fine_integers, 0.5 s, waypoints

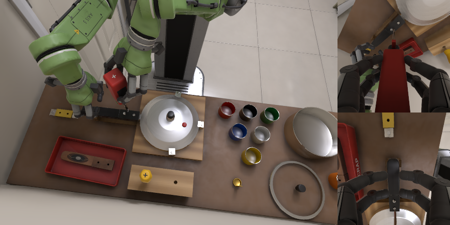R 477 -245 97, 0 0 -100, -100 0 0, 17, tips 18 -17 130, 18 16 131, -18 17 131, -18 -16 130. L 474 -134 222, 35 -35 -87, 71 70 0, 35, tips 18 25 146, 18 -27 146, -18 -26 146, -18 25 146. Base. Camera 716 1 695, -38 0 -93, -12 99 4
47677,-24521,9662,-22217,22167,26,1680,1845,-1653,13013,1842,1627,13057,-1842,1652,13050,-1842,-1624,13036,47383,-13399,22218,10194,24492,-2689,3539,1809,2479,14570,1842,-2660,14602,-1842,-2619,14639,-1842,2523,14596,0,0,0

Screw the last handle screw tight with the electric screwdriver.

47703,-24550,9570,-22220,22170,31,1584,1846,-1647,13014,1842,1631,13042,-1842,1676,13073,-1842,-1636,13029,47490,-14876,22267,10232,24474,-2711,2054,1788,6,13583,1942,1078,12900,-1742,1101,13013,-1742,-1067,12898,-18,9,1
